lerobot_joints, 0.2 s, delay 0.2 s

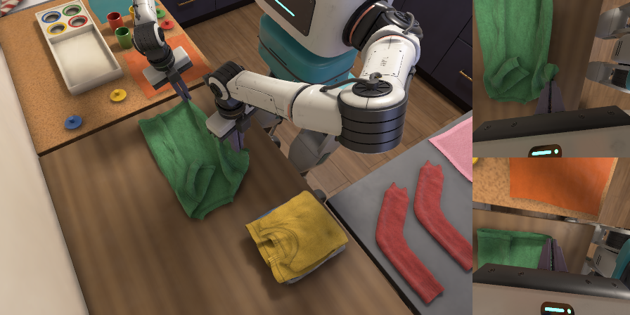R joints 102 31 -120 103 109 -71 -27, 380 -139 46, -24 0 -97, -97 0 24, 3. L joints 112 33 -120 119 -77 67 0, 354 130 87, -8 0 -100, -97 -23 8, 4. Torso joints 350. Base. Camera 602 531 808, -27 -44 -86, -85 53 -1
{"right_j1.pos": 102.1, "right_j2.pos": 30.8, "right_j3.pos": -119.9, "right_j4.pos": 102.7, "right_j5.pos": 109.4, "right_j6.pos": -70.6, "right_j7.pos": -27.2, "right_grip.pos": 3, "left_j1.pos": 111.5, "left_j2.pos": 33.3, "left_j3.pos": -120.4, "left_j4.pos": 118.7, "left_j5.pos": -76.9, "left_j6.pos": 66.9, "left_j7.pos": 0.3, "left_grip.pos": 3, "t1.pos": 350.3, "forward.pos": 0.0, "left.pos": 0.0, "turn_left.pos": 0.0}

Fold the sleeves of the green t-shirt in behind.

{"right_j1.pos": 99.5, "right_j2.pos": 28.6, "right_j3.pos": -118.0, "right_j4.pos": 94.0, "right_j5.pos": 115.6, "right_j6.pos": -76.6, "right_j7.pos": -34.0, "right_grip.pos": 0, "left_j1.pos": 108.7, "left_j2.pos": 31.8, "left_j3.pos": -116.6, "left_j4.pos": 106.7, "left_j5.pos": -70.0, "left_j6.pos": 73.6, "left_j7.pos": -22.8, "left_grip.pos": 0, "t1.pos": 350.3, "forward.pos": 0.0, "left.pos": 0.0, "turn_left.pos": 0.0}
